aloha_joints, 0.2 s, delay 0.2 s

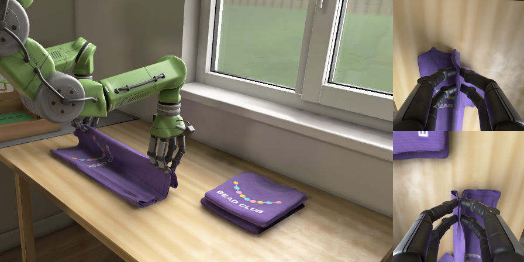R joints 2 -26 51 75 137 123 -44, 421 -206 84, 1 0 -100, -100 0 -1, 1, tips 18 -6 146, 18 11 147, -18 9 147, -18 -7 147. L joints 1 -22 45 79 136 126 -45, 423 205 82, 1 0 -100, 100 0 1, 1, tips 18 6 147, 18 -11 147, -18 -8 147, -18 8 147. Torso joints 801. Base. Camera -237 -892 513, 71 63 -32, 68 -73 7
[0.021, -0.390, 0.780, 1.376, 2.369, 2.194, -0.792, 0.01, 0.018, 0.006, 0.147, 0.018, -0.011, 0.147, -0.018, -0.008, 0.147, -0.018, 0.008, 0.147, 0.028, -0.452, 0.892, 1.302, 2.399, 2.149, -0.773, 0.00, 0.018, -0.006, 0.146, 0.018, 0.011, 0.147, -0.018, 0.009, 0.147, -0.018, -0.007, 0.147, 0.801, 0.000, 0.000, 0.000]

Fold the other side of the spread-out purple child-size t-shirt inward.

[0.025, -0.537, 0.890, 1.483, 2.289, 2.318, -0.876, 0.00, 0.018, -0.025, 0.125, 0.018, 0.032, 0.115, -0.018, 0.034, 0.114, -0.018, -0.035, 0.114, 0.031, -0.606, 1.000, 1.414, 2.326, 2.264, -0.848, 0.00, 0.018, 0.025, 0.126, 0.018, -0.032, 0.116, -0.018, -0.034, 0.115, -0.018, 0.036, 0.114, 0.801, 0.000, 0.000, 0.000]
